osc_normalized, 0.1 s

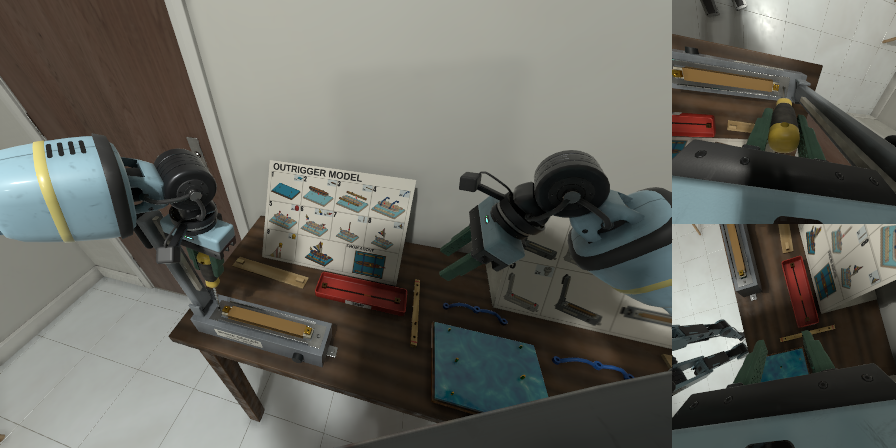R 391 -276 271, 22 41 -88, 88 -47 1, 50. L 499 171 225, 6 14 -99, 47 87 16, 33. Base. Head -10 41. Camera 108 -16 642, 74 -14 -66, -18 -98 0

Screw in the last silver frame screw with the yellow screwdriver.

[0.000, 0.000, 0.000, 0.000, 0.000, 0.000, -0.09, 0.000, -0.001, 0.012, 0.002, -0.007, 0.016, 1.00, 0.000, 0.000, 0.000, 0.000, 0.000]
